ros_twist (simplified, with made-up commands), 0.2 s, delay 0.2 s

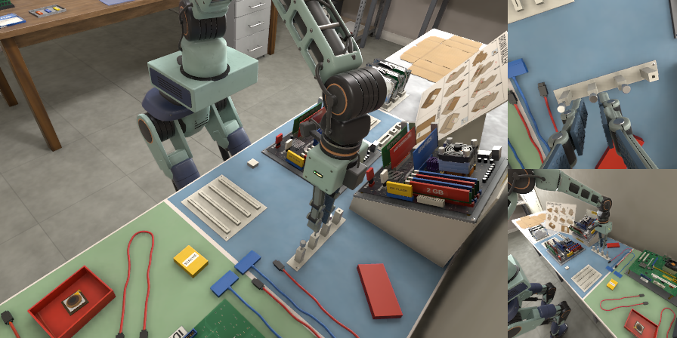R 595 -195 103, 1 1 -100, 3 100 1, 18. Base. Camera 771 -612 630, -47 55 -69, 73 68 5

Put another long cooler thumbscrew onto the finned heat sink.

twist: {linear: {x: 0.000, y: 0.000, z: 0.000}, angular: {x: 0.00, y: 0.00, z: 0.00}}
gripper: {position: 0.018}
cmd_vel: {linear: {x: 0.000, y: 0.000}, angular: {z: 0.00}}
